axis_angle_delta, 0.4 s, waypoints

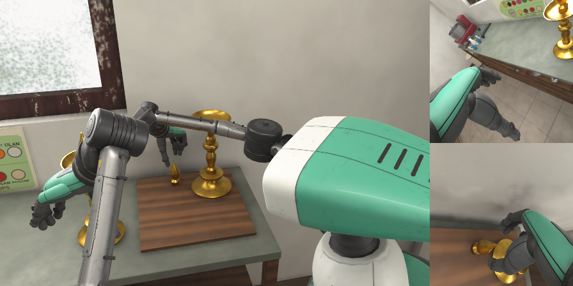R 653 -441 900, -14 0 -99, -1 -100 0, 56, tips 15 12 124, 23 82 125, 6 82 125, -10 40 66, -21 39 60. L 520 134 1137, 0 0 -100, -100 0 0, 96, tips 15 12 123, 21 -106 124, 4 -106 125, -13 -107 122, -28 -104 102. Base. Camera 143 514 1568, 31 -81 -50, -94 -35 -1

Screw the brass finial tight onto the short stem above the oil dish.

right position: -0.1 -0.1 -4.2; rotation: 0.15 -0.18 0.97 1.4; gripper: 4.6; thumb: 0.0 0.8 0.0; index: 0.0 -0.3 0.0; middle: 0.0 -0.4 0.0; ring: 0.0 0.0 -0.1; little: 0.0 0.0 -0.1
left position: 0.0 -0.1 0.1; rotation: -0.95 -0.18 0.24 0.2
base: 0.0 0.0 0.0
